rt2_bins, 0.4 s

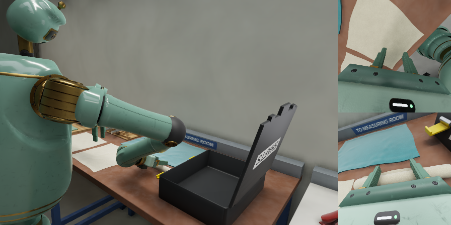R 535 -137 33, 92 1 -40, 0 -100 -1, 80. L 379 104 120, 0 0 -100, -94 -34 0, 45. Base. Camera -203 -805 509, 75 62 -24, 65 -76 4

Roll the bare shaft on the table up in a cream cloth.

0 145 128 126 128 128 128 70 128 128 128 128 128 128 151 128 128 128
